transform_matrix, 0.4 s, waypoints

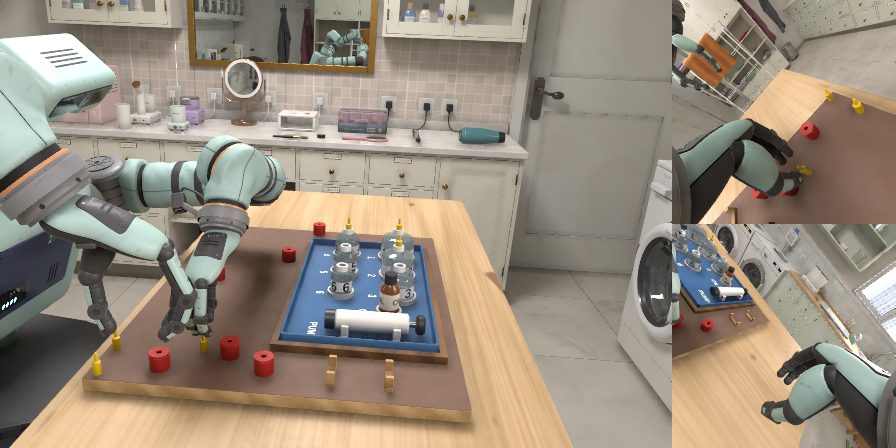R 524 -331 189, 0 0 -100, 97 26 0, 35, tips 13 16 104, 18 63 105, 3 63 105. L 485 -112 66, 0 0 -100, -7 100 0, 20, tips 12 -23 104, 18 -56 105, 3 -55 105. Base. Camera 750 -708 425, -16 93 -33, 98 18 4
right matrix: -0.257 0.966 -0.002 0.524 0.966 0.257 -0.001 -0.331 -0.001 -0.002 -1.000 0.189; gripper: 0.035; thumb: 0.013 0.016 0.104; index: 0.018 0.063 0.105; middle: 0.003 0.063 0.105
left matrix: -0.997 -0.073 0.000 0.485 -0.073 0.997 0.002 -0.112 -0.001 0.002 -1.000 0.066; gripper: 0.020; thumb: 0.012 -0.023 0.104; index: 0.018 -0.056 0.105; middle: 0.003 -0.055 0.105
base: 0.000 0.000 0.000

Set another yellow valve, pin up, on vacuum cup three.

right matrix: -0.256 0.967 -0.002 0.523 0.967 0.256 -0.001 -0.331 -0.001 -0.002 -1.000 0.188; thumb: 0.013 0.015 0.104
left matrix: -0.997 -0.074 0.001 0.484 -0.074 0.997 0.002 -0.112 -0.001 0.002 -1.000 0.046; gripper: 0.012; thumb: 0.012 -0.027 0.104; index: 0.018 -0.053 0.105; middle: 0.003 -0.049 0.105
